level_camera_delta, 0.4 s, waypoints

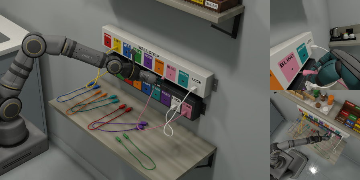R 133 862 1382, 60 53 59, 70 0 -71, 3, tips 14 28 105, 13 49 106, 6 37 56. Base. Camera 1139, 2 55 83, 100 -3 0

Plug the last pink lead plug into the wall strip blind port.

R517499513495510505498t500506498i500494498m500500500 B500500500
